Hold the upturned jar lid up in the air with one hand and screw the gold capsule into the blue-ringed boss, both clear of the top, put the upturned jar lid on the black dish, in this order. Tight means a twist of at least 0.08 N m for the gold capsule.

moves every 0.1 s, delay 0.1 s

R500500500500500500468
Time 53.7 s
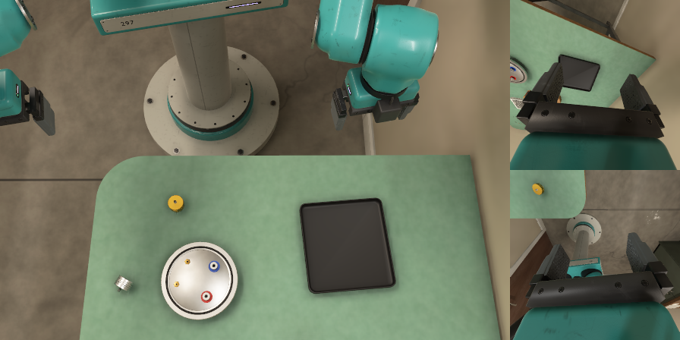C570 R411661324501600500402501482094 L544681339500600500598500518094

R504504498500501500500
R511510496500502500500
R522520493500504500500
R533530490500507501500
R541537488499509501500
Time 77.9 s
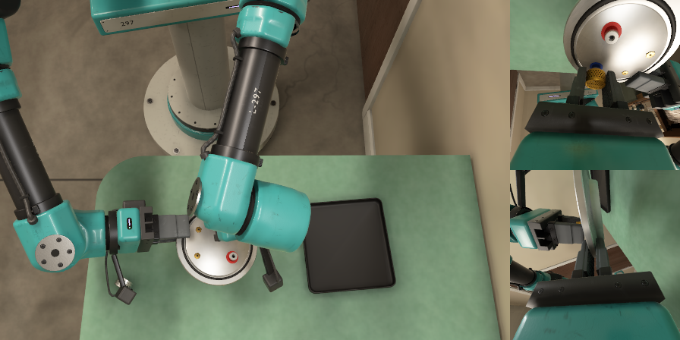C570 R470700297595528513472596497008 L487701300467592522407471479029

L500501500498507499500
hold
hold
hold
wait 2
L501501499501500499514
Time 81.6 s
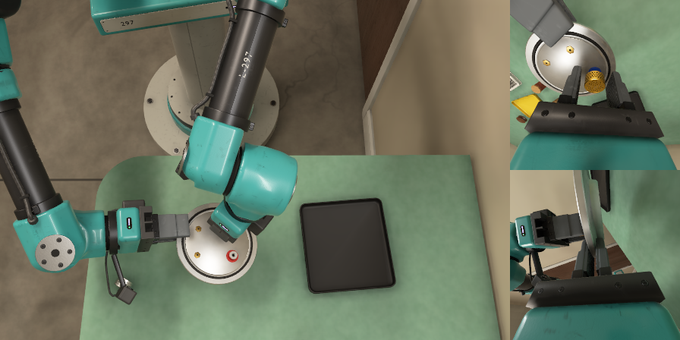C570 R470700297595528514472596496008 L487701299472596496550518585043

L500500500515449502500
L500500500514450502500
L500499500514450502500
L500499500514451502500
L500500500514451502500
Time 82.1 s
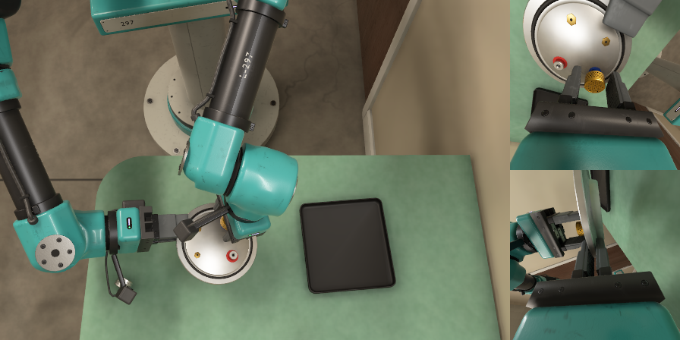C570 R470700297595528514472596496008 L487701299472596496459492591043

L500500500512459501500
L500500500510468501500
L500500500506481501500
L500500500502492500500
L500500500500498500500
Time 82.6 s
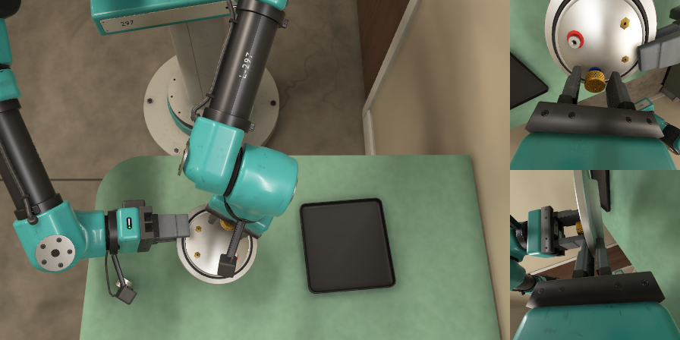C570 R470700297595528514472596496008 L487701299472596497413476542043

hold
hold
hold
L500500501500500500493
hold
L500500501
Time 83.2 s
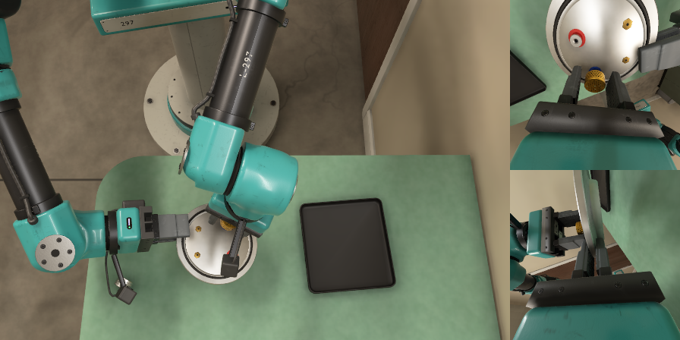C570 R470700297595528514472596496008 L487701300472596496412476540038

L500500501500501500493
L500500500
L500500500500500500493
hold
L500500500
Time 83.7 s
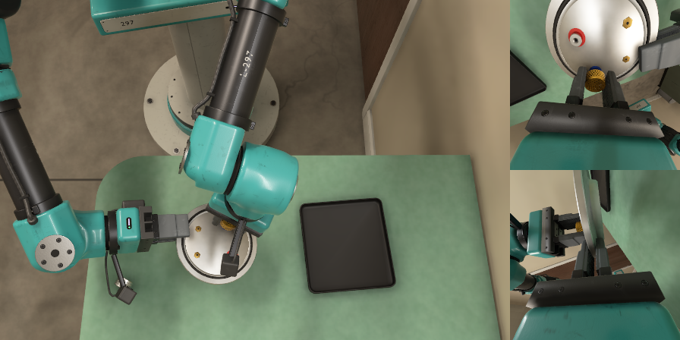C570 R470700297595528514472596496008 L487701300472596496412476541029

L500500500499504500500
L500500500494521499500
L500500500488540498500
L499500500486549498500
L499500500486550498500
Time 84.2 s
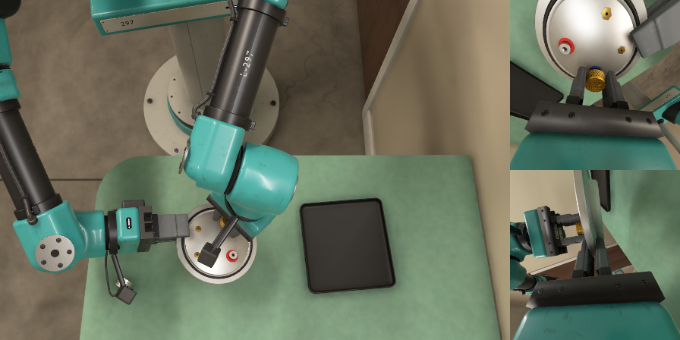C570 R470700297595528514473596496008 L487701300472596496436485575029

L499500500486549498500
L500500501485550498500
L500500501486550498500
L500500500486551498500
L499501500486551498500
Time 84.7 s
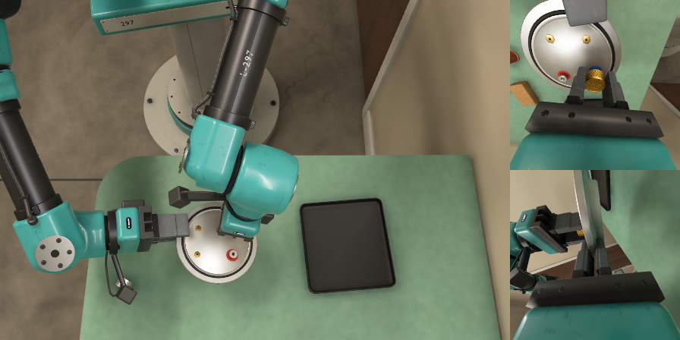C570 R470700297595528515473596496008 L487701300472596496524511596029

L499501501486551498500
L499500501486550498500
L500500501486550498500
L500500501486551498500
L500501501486550498500
